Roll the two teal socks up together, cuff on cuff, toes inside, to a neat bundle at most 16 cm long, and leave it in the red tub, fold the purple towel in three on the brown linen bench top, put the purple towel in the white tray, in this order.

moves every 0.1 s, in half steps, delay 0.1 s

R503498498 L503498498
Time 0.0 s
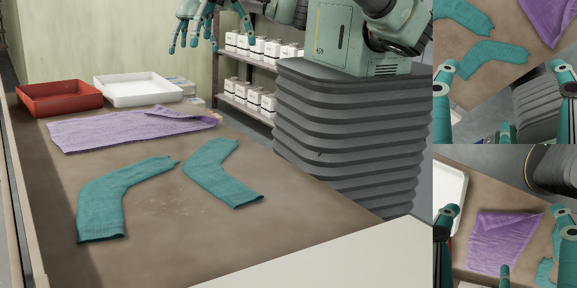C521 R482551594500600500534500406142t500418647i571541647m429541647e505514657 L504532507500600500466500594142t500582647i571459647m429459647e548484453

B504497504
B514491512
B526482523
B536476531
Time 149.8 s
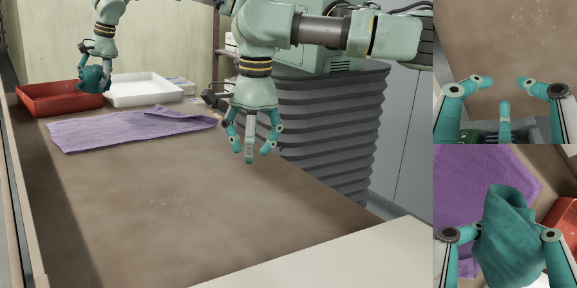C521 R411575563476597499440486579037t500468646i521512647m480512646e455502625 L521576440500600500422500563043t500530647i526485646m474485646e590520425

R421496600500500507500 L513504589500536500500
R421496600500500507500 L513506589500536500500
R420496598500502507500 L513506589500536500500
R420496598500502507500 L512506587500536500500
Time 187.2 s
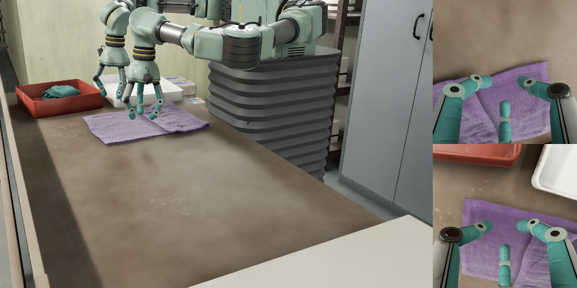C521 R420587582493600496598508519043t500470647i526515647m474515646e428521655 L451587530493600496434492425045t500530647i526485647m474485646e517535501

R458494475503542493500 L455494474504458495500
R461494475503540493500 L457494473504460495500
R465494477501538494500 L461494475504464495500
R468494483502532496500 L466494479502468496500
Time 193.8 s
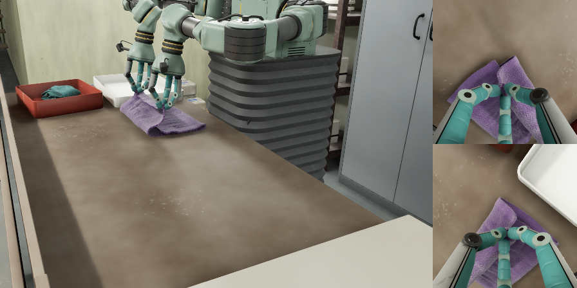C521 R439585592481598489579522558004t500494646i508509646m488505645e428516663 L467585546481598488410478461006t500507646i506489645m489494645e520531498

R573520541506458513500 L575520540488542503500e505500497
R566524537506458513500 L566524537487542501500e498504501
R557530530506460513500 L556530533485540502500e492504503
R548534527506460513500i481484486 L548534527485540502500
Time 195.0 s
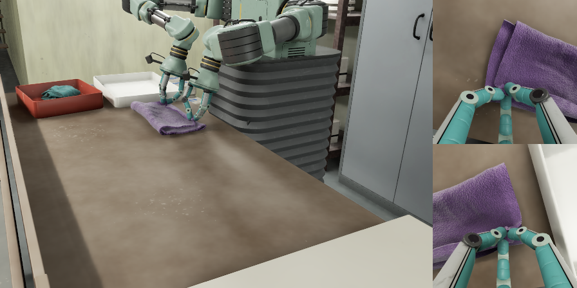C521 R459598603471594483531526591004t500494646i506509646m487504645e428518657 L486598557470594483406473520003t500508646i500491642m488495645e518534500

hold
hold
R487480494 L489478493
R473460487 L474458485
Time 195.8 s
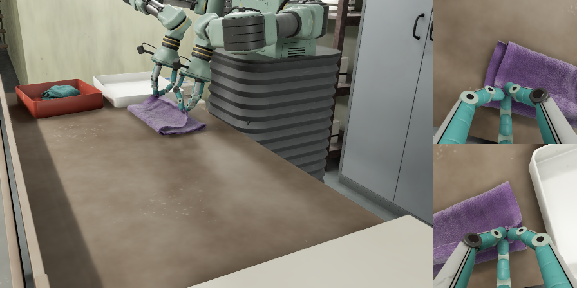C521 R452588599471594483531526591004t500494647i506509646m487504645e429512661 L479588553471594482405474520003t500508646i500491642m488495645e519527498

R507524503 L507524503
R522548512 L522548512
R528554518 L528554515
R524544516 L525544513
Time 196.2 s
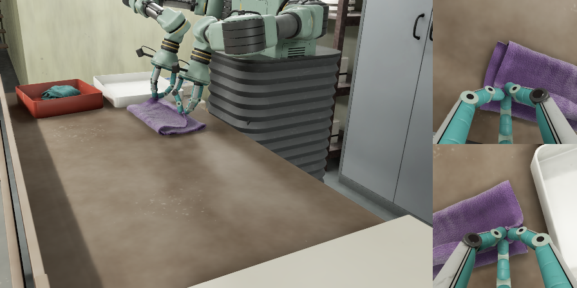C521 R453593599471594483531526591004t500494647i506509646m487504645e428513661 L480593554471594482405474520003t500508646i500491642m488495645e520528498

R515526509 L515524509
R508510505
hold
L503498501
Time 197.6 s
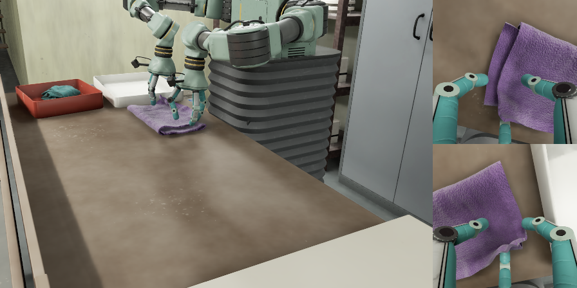C521 R454598602491599495534508594060t500462647i533519647m467519646e428517663 L483598554491599495402492517059t500537646i533481646m467481647e523534496

R495498503513500475500 L500496493513500475500
R497498502513500475500 L501496494515500474500
R497498502513500475500 L500498496515500474500
R499496506514500477500 L503498498514500477500
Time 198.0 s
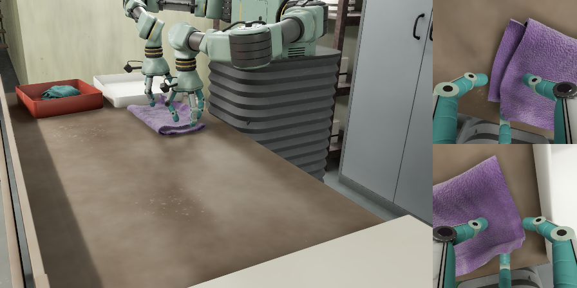C521 R453598602507600504534494594061t500462646i533519647m467519646e428518664 L483598553507600504402506517060t500538647i533481646m467481647e523534496

R515496516509500485500 L523498507509500485500
R538496530 L547496518
R565488547498496501500 L574488531499504503500
R578478553494490506500 L586476538496510509500
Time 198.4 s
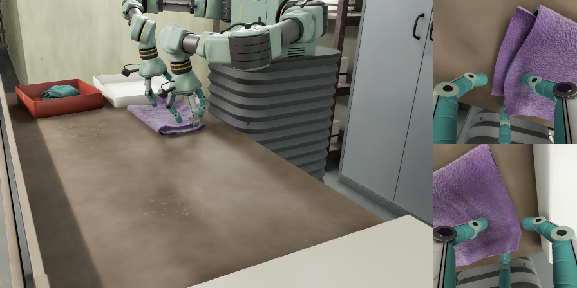C521 R456598605518598510533484593061t500462646i533519647m467519646e428519664 L487598553518598511403516518060t500538647i533481646m467481647e524535496

R567460543490480514500 L572460535493518516500
R549450526486474518500 L546450528492526521500
R532452501483470522500 L516454525489530524500
R522466482485468521500 L494466525489530524500
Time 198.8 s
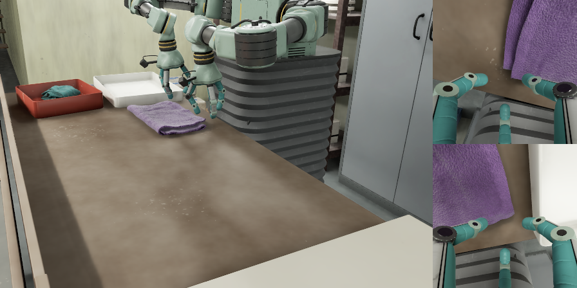C521 R467592613510599506524492597061t500462646i533519647m467519646e428515668 L499592560510599506404508527060t500538647i533481646m467481647e526533494

R513482468488470522500 L478482526488526522500
R507492462490474518500 L470492524490524518500
R504498465492480514500 L471498521491520515500
R504500472495484510500 L475500516493514511500
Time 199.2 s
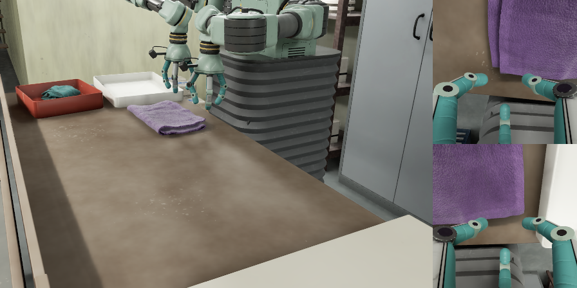C521 R470587608496600498505502600061t500462646i533519647m467519646e429510661 L496588564496600498410497544060t500538647i533481646m467481647e519527499

R504500483
R503498493498496504500 L494498506
hold
L501498502500500500500
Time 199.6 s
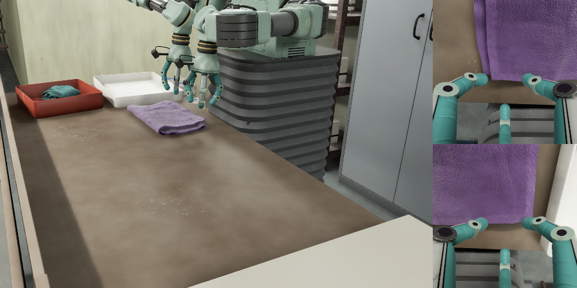C521 R470588604491599495498505600061t500462646i533519647m467519646e430509656 L492588566491599495413494549060t500538647i533481646m467481647e515526501

hold
R498502501 L500502500
R487520501499502503500 L487518499498500501500
R474540500498502504500 L476538496498500504500
R474558500498502504500 L473556498496500505500
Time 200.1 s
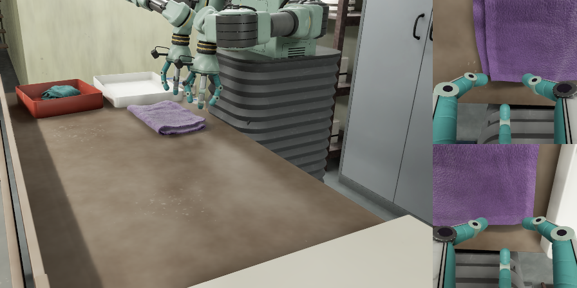C521 R469589603491599494498505600061t500462646i533519647m467519646e430509656 L491589566491599495413494549060t500538647i533481646m467481647e515526502

R478562499498500504500 L478562499
R489556502 L488556500
R497542502 L497542499
R503522501 L503522501
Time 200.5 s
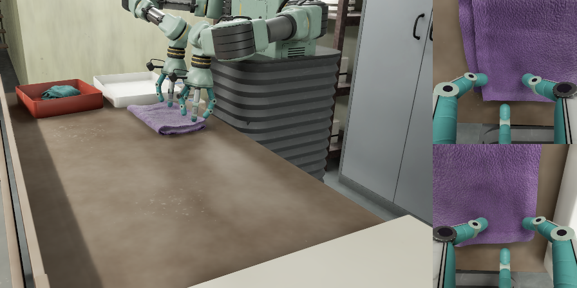C521 R464600603489599493498506600061t500462646i533519647m467519646e428517657 L487600565489599493413494549060t500538647i533481646m467481647e514533503

L503508501
Ri499500500
hold
L503502501500500500500
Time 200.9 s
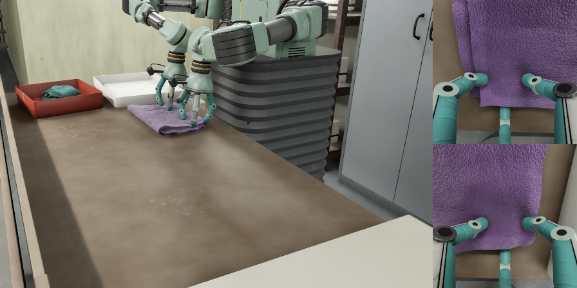C521 R464603603488599493498507600060t500462646i533519647m467519646e428520656 L487603565488599493413493549060t500538647i533481646m467481647e514535503

hold
Lt500499500
Rt500504500i496498500m503498500 Lt500496500i496502500m504502500
R502502499m504497500 L501502502t500495500
Rt500504500i496498500 Lt500495500m505503500
R503502498t500505500i496498500m504498500 L502502503t500495500i496502500m504503500
Ri496498500m504498500 L502502503t500494500m504503500
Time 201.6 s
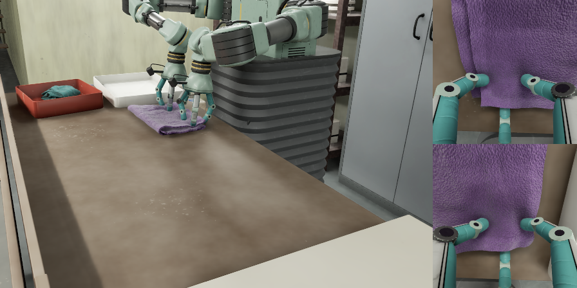C521 R464603603488599493498507600054t500464647i530518647m470517646e428520656 L486603565488599493413493550055t500536647i531482646m471483647e514535503

R504502500t500505500i496498500 L502504503i496502500m504502500
R504502500t500505500i496497500m503498500 L502504503t500494499m505502500
Rt500506500i496497500m503498500 Lt500499499i496502500m505502500
R504502500t500501499i496498500m503498500 L504504502m504503500
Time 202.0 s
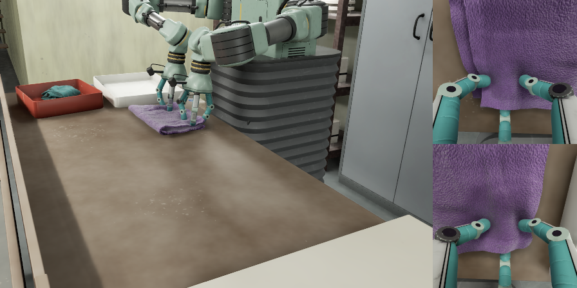C521 R464603602488599493498507600047t500466647i527516647m474515646e428520656 L486603566487599493413492550047t500533647i529483646m475486647e513535504

R504504500i496498500m503498500 L502504503m504503500
R504504500i496498500m503498500 Li496502500m504503500
R504502500i496498500m503498500 L502504506m505502500
R506502498t500499500i496498500m503498500 Li501499501m505502500
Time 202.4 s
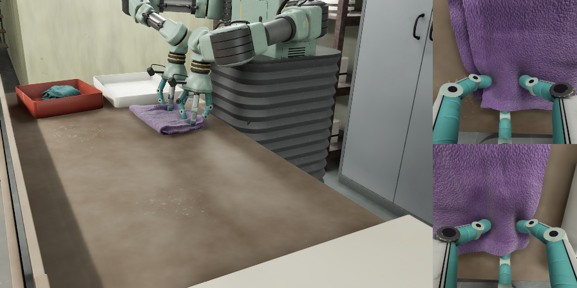C521 R465603602488599493499507600041t500467646i524514647m478513646e428520655 L486603566488599493413493549042t500533646i527484646m480489647e513535504

Rt500499501i496498500m503498500 L502504506t500501501m505503500
Ri496498500m504498500 Lm505503500
R503504498t500498501i496498500 L500504504m505503499
R505504497i495498500m504498500 L500504504t500501500m505503499
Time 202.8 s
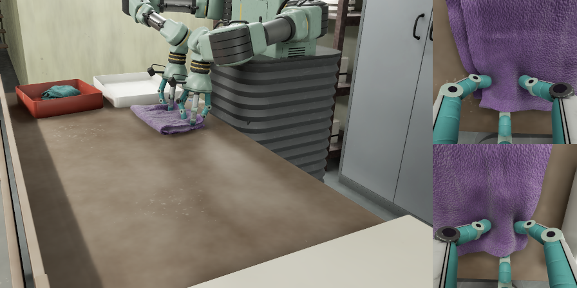C521 R465603602488599493499507600036t500467646i521512647m481511646e428520654 L486603567488599493413493549038t500532646i528484646m486492647e512535505

R505502497i495498500m504498500 Lm505503500
R505502497m504498500 L500504504
Ri495498500m504498500 Li500501500m504502500
R503504498i495498500m504497500 L500502504m505503500
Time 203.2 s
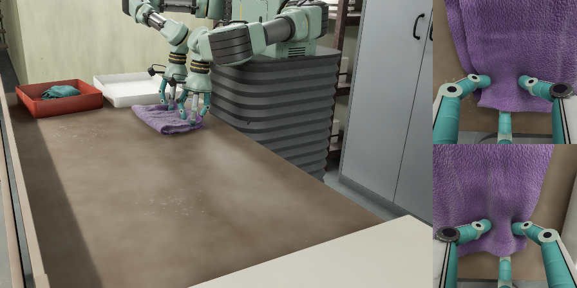C521 R465603601488599493499507600031t500467646i518510647m485509647e429520654 L486603567488599492413493549035t500532646i529483647m491495647e512535505

R505504497i495498500m504497500 L500504504i500501500m505503500
Ri495498500m505497500 L500504504m505503500
Ri500501500m505497500 Lm506503499
R504502500m506497499 L502502503t500495499i492505498m508504495
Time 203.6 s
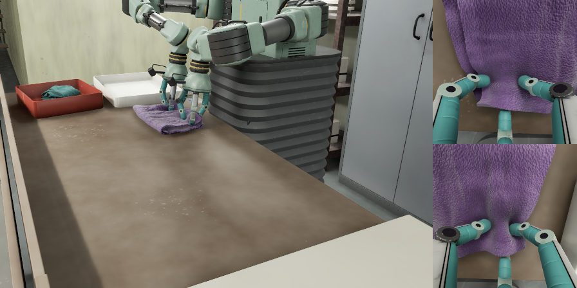C521 R466603601488599493499507600026t500467646i514508647m488507647e429520653 L485603568488599492413493549032t500532646i530482646m496498647e511535506

Ri500501500m507496499 Lt500488496i483510494m515508488
R503502501m507496498 Lt500482494i477513490m519511483
Rm507496498 Li481511492m516509487
Rm508496498 Lt500488496
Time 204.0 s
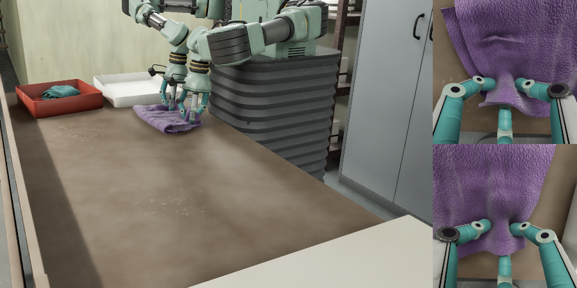C521 R466603600488599493499507600024t500467646i516508647m492505648e429520653 L485603568488599493413493549019t500525644i520489643m504502642e511535506

Rt500506498i491497496m511494493 Lm515508489
Rt500513496i483492491m518490487 Lt500488496i486508494
Rt500519494i476489486m524486481 Lm516509488
Rt500515495i478491487 Lt500487495i485508493
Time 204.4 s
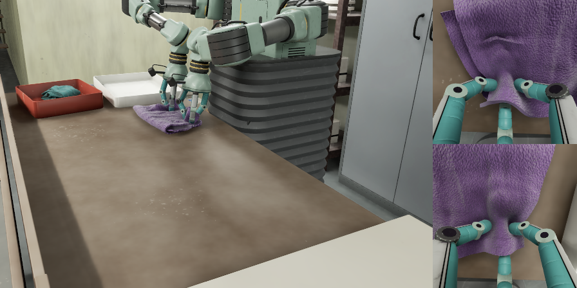C521 R466603600488599493498507600018t500470645i515505646m494502647e429520653 L485603568488599493413493549017t500524644i519490643m504503642e511536506

Ri478492488 Lm517509487
Rt500512496
hold
Rm524491484 Li484508493
Ri478493488
Rt500512495 Lt500486495
Ri477492487m524490483
R501492502 L502492499i484508492
R498474501 L501474497
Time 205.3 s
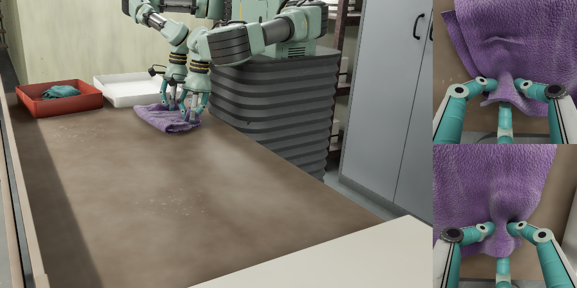C521 R466603600488599493498507600014t500475645i514502645m495499646e429520653 L485603568488599493413493549017t500524645i519490644m504503643e511535506

R497446499500502500500t500513495 L498448497t500486494
R493420497 L495422496500502500500
R492404495500502500500 L491404496t500486494
R489398497500502500500m525491483 L488396496500502500500
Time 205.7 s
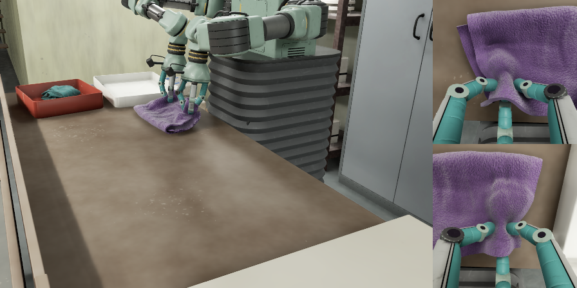C521 R465593600488599493499507600014t500475645i514502645m495498646e429514654 L484593567488599493414493550017t500523645i518490644m504503644e511530505

R481398500 L480396498499502498500
R471400502500502500500 L469400500
R461410506 L459410507500502500500i484509492
R455424512500502500500 L451424509500502500500
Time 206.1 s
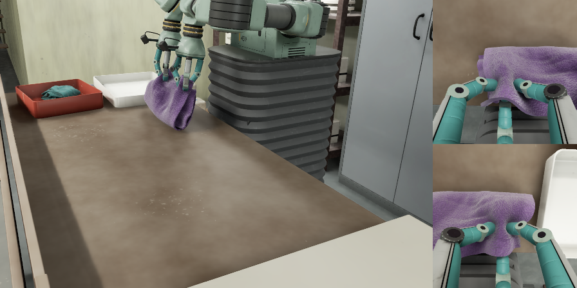C521 R460575600488599493500507600014t500475645i514502645m495498647e431502660 L479575567488599493414494551016t500523645i518490644m504503644e511516506

R454442513 L451442512
R458458512501502502500 L457458511
R470474509 L469472508
R486486504
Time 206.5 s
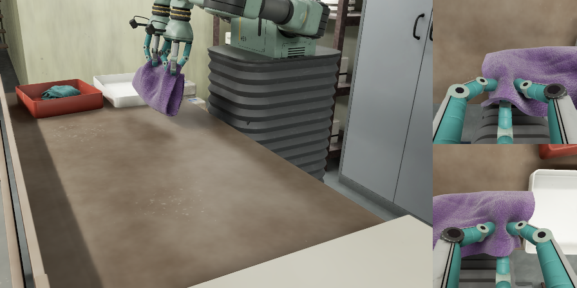C521 R452565602488599493501507600014t500475645i514502645m495498647e433495669 L471565569489599493415494552016t500523645i518490644m504503644e509507510

hold
R503496501
hold
hold
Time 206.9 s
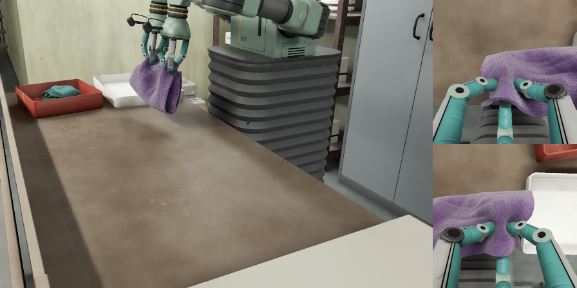C521 R451564602488599493501507600014t500475645i514502645m495498647e433494670 L469564569488599493415494552016t500523645i518490644m504503644e508506511

hold
hold
hold
hold
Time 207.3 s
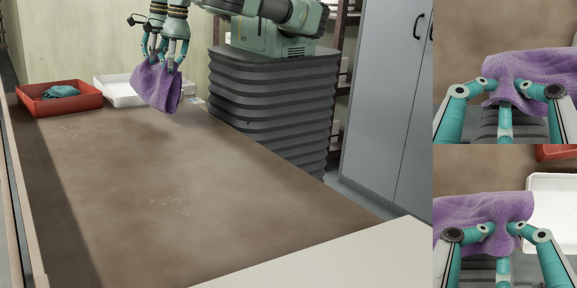C521 R451564602488599493501507600014t500475645i514502645m495498647e433494670 L469564569488599493415493552016t500523645i518490644m504503644e508506511

hold
hold
hold
hold
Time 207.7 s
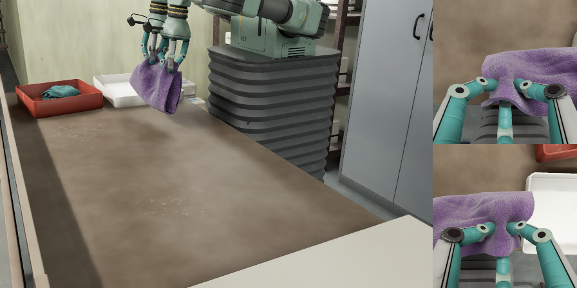C521 R451564602488599493501507600014t500475645i514502645m495498647e433494670 L469564569488599493415493552016t500523645i518490644m504503644e508506511

hold
hold
hold
R503484501 L503484501
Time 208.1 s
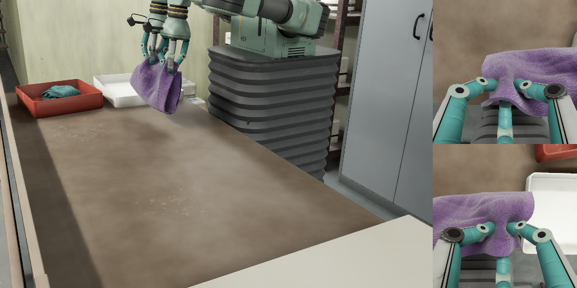C521 R451564602488599493501507600014t500475645i514502645m495498647e433494670 L469564569488599493415493552016t500523645i518490644m504503644e508506511

R503474501 L503472501
R503474501 L503474501
L503486501500502500500
hold
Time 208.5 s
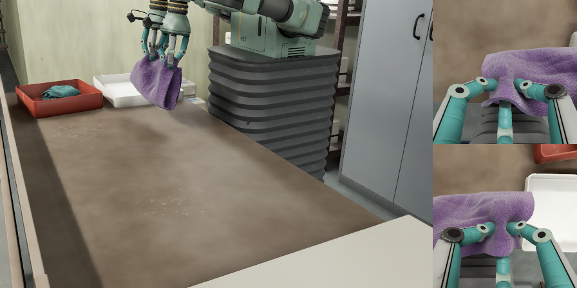C521 R451560602488599494501507600014t500475645i514502645m495498647e434492671 L469560569488599493415493552016t500523645i518490644m504503644e509504511

hold
hold
hold
hold
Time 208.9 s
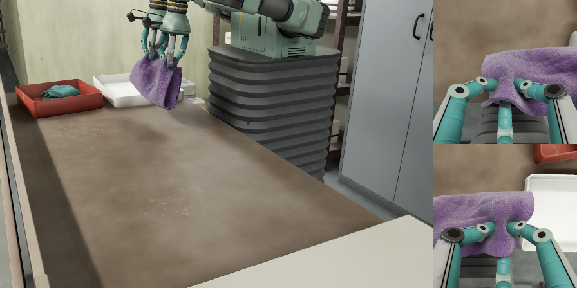C521 R451560602488599494501507600014t500475645i514502645m495498647e434492671 L469560569488599493415494552016t500523645i518490644m504503644e509504511

hold
R504496500 L504496500
hold
hold
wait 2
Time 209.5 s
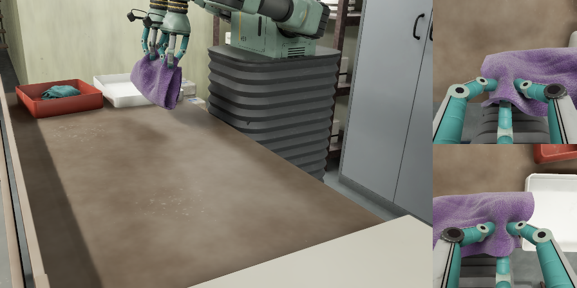C521 R451560602488599494501507600014t500475645i514502645m495498647e434492671 L469560569488599493415493552016t500523645i518490644m504503644e509504511

hold
B500495500
B499485500
B498474500
B498464500
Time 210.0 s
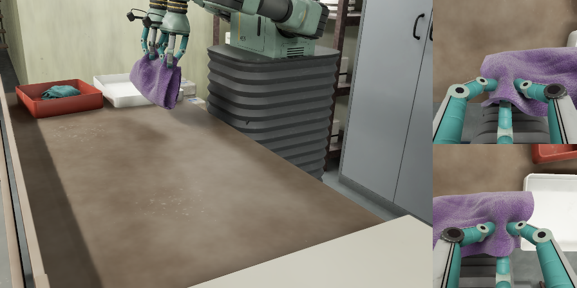C521 R450560604487599494501506600014t500475645i514502645m495498647e433492673 L468560571488599494415493552016t500523645i518490644m504503644e508504513

B498455500
B497448501
B497443501
B497439500
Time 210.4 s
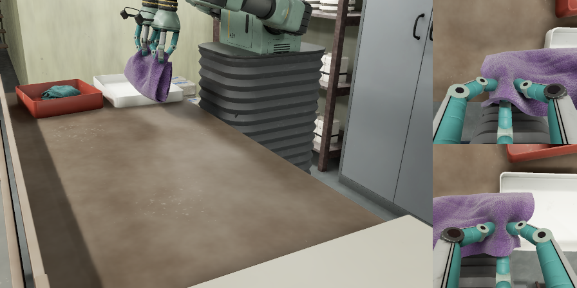C521 R440560623488599493501507600014t500475645i514502645m495498647e425492690 L459560590488599493415494552016t500523645i518490644m504503644e499504530

B497437500
B496436501
B496438501
B497441500
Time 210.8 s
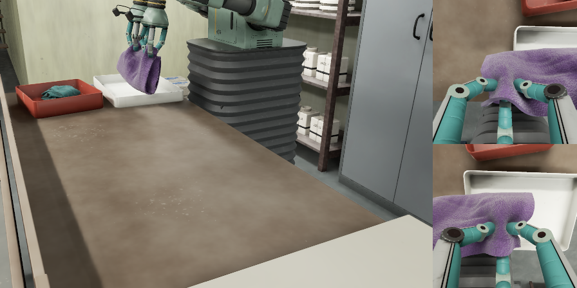C521 R428560647488599494501507600014t500475645i514502645m495498647e412492713 L446560614488599493415493552016t500523645i518490644m504503644e488504554

B498447500
B498454500
B498462500
B498471500
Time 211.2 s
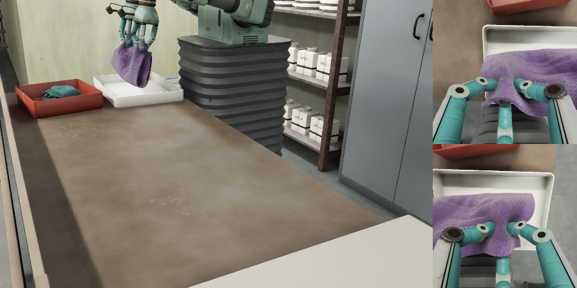C521 R418560668488599493501507600014t500475645i514502645m495498647e402492733 L436560635489599493415494552016t500523645i518490644m504503644e477504574

B499481501
hold
L504498495
hold
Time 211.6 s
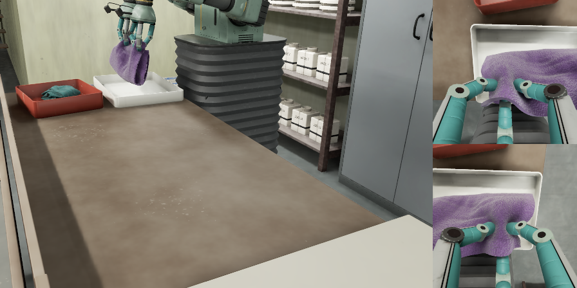C521 R415560674488599493501507600014t500475645i514502645m495498647e398492741 L433560641488599493415494552016t500523645i518490644m504503644e474504582

hold
hold
hold
hold
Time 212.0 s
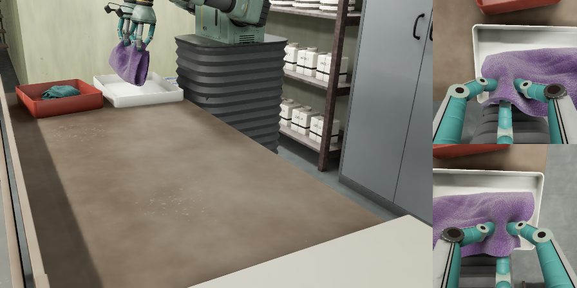C521 R415560672488599494501507600014t500475645i514502645m495498647e398492741 L434560639488599493415493552016t500523645i518490644m504503644e473504582

hold
hold
R500522500 L500522500
R497548502 L497550502
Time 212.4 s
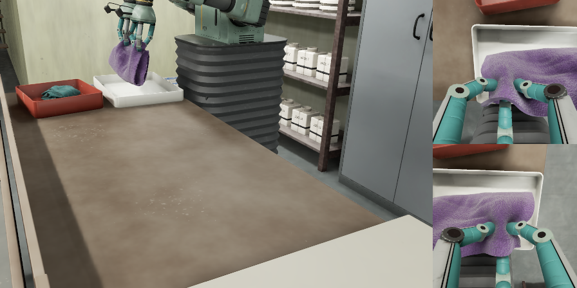C521 R415560673488599493501507600014t500475645i514502645m495498647e398492741 L434560640488599493415493552016t500523645i518490644m504503644e473504582

R493576504 L495576503
R494588506500502500500 L495588503
R500594504 L500594504
R509594506 L506596506
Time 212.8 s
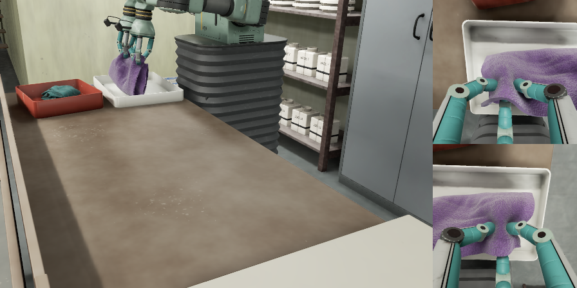C521 R414575673488599494502506600014t500475645i514502645m495498647e395499740 L432574640489599493415494552016t500523645i518490644m504503644e471512582

R521590511 L521590511
R535584518 L535584518501500502500
R545572523 L547572525
R549560526 L549560526
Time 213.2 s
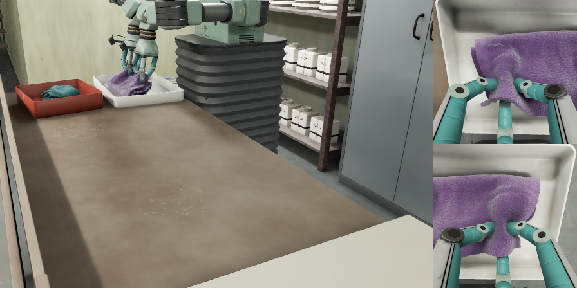C521 R418592676488599494502507600014t500475645i514502645m495498647e392511738 L436591643488599493415493552016t500523645i518490644m504503644e470524582

R544544524 L544544522
R536532520 L537532517
R522518512 L524518511
hold
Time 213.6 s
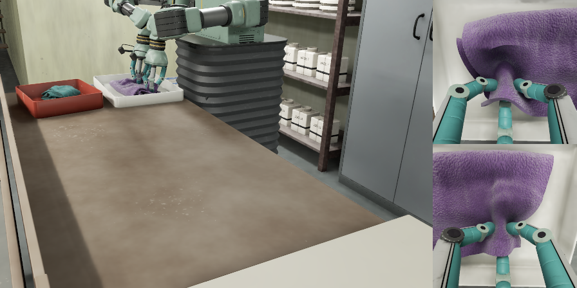C521 R425600680488599493502507600014t500475645i514502645m495498647e392519736 L443600647488599494415493552016t500523645i518490644m504503644e469531583

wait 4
R502498499
hold
R500498500
hold
hold
hold
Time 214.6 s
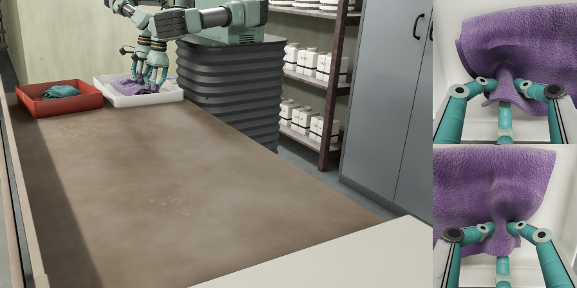C521 R425601680488599494502507600014t500475645i514502645m495498647e392520735 L444600647488599494415493552016t500523645i518490644m504503644e468532584

hold
R506498501 L507498503
R509498504 L512498504
R513498506 L516500507
R513498506 L516500507
R510498505
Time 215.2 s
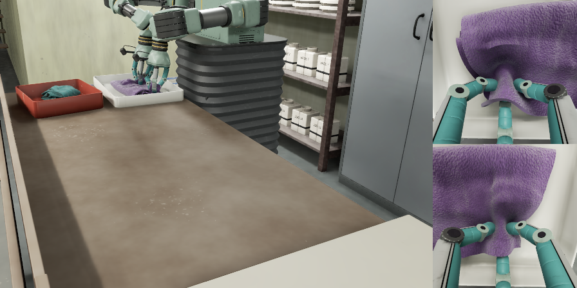C521 R426600680488599493502507600014t500475645i514502645m495498647e392520735 L445600648488599494415493552016t500523645i518490644m504503644e468532584

hold
L503498501
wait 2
R501498502502500499500t500510496i480495489m520493486 L503498498t500488495i487507493m512507489
R500498504501500497500t500501499i495503497m501504496 L504498495501500497500t500499499i498501499m493495500
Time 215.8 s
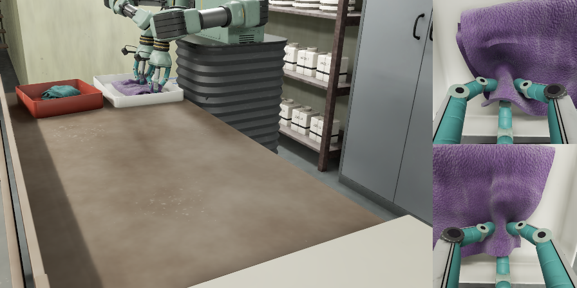C521 R427601681488599494502507600014t500475645i514502645m495498647e392520735 L446601648488599494415493552016t500523645i518490644m504503644e468533584

R499498506502500496500t500490501i513514501m479517500 L506498494502500496500t500511501i511493502m471482503
R497498507502500496500t500486501i520516501m473520500 L506498494502500496500t500515501i516491502m467481503
R497498507502500496500t500486502i522515502m472519500 L506498494502500496500t500515501i517491502m470482502
R499498506t500493501i512508501m485509500 L505498492t500508501i514493501
